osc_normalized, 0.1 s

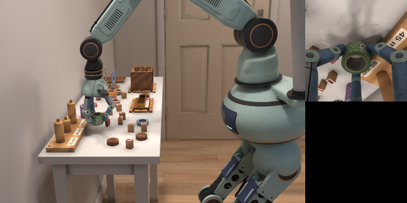R 535 -15 50, 0 0 -100, 99 -16 0, 37, tips 0 -27 146, 23 13 146, -23 13 146. Camera 489 1165 501, -12 -94 -32, -99 14 -2

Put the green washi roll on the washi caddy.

[0.078, 0.021, 0.082, 0.000, 0.000, 0.000, 0.68, 0.000, 0.000, 0.000, 0.000, 0.000, 0.000, 0.000, 0.000, 0.000]
